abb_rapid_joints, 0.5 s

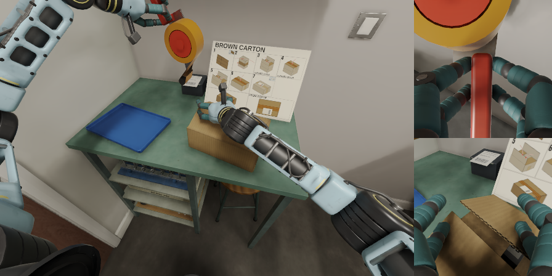R joints 63 3 -69 81 13 -46 139, 622 168 159, 77 55 -33, 58 -81 0, 79, tips 19 -49 133, 19 46 134, -19 48 133, -19 -50 133. L joints 92 66 -57 91 83 -53 -56, 645 329 419, 90 -30 -31, 15 89 -42, 15, tips 19 14 130, 19 -17 131, -19 -17 131, -19 14 130. Torso joints 661. Base. Head 18 46. Camera 131 27 512, 66 22 -72, 31 -95 0
T_ROB_R: MoveAbsJ [62.9,3.4,-69.1,80.7,13.0,-45.7,138.6], vmax, fine, tool0;
T_ROB_R: g_MoveTo 78.7;
T_ROB_R: Set_thumb [18.9,-48.6,132.6];
T_ROB_R: Set_index [18.6,46.3,133.6];
T_ROB_R: Set_middle [-18.6,48.2,133.1];
T_ROB_R: Set_ring [-18.6,-49.8,132.7];
T_ROB_L: MoveAbsJ [91.7,65.8,-57.4,90.7,82.8,-52.8,-56.5], vmax, fine, tool0;
T_ROB_L: g_MoveTo 14.7;
T_ROB_L: Set_thumb [19.0,14.3,130.1];
T_ROB_L: Set_index [18.6,-16.6,130.8];
T_ROB_L: Set_middle [-18.6,-16.5,130.9];
T_ROB_L: Set_ring [-18.6,14.4,130.2];
Set_torso [660.7];
Set_base [0.0,0.0,0.0];
Set_head [18.2,45.5];

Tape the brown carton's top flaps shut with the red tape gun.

T_ROB_R: MoveAbsJ [47.6,0.8,-64.5,79.3,-19.7,-36.5,151.8], vmax, fine, tool0;
T_ROB_R: g_MoveTo 53.8;
T_ROB_R: Set_thumb [18.9,-40.3,131.2];
T_ROB_R: Set_index [18.6,37.5,131.1];
T_ROB_R: Set_middle [-18.6,37.2,130.6];
T_ROB_R: Set_ring [-18.6,-37.2,130.9];
T_ROB_L: MoveAbsJ [91.6,65.8,-57.3,90.6,82.9,-52.6,-56.3], vmax, fine, tool0;
T_ROB_L: g_MoveTo 0.0;
T_ROB_L: Set_thumb [19.3,-14.7,114.1];
T_ROB_L: Set_index [17.6,28.5,94.8];
T_ROB_L: Set_middle [-19.6,28.4,95.0];
T_ROB_L: Set_ring [-19.6,-27.7,97.2];
Set_base [0.2,0.3,0.0];
